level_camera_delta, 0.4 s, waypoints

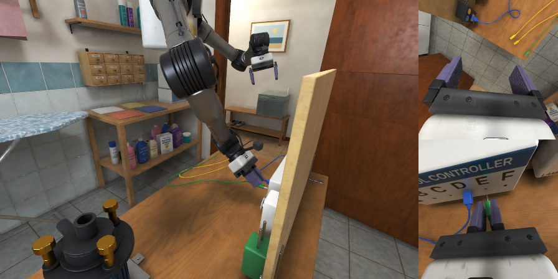R 176 372 558, 64 64 -42, -55 0 -83, 12. L 258 69 938, 17 92 -35, -92 27 27, 94. Base. Camera 462, 1 37 93, 100 -3 0

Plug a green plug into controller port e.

R509500495500500500488 L500500500
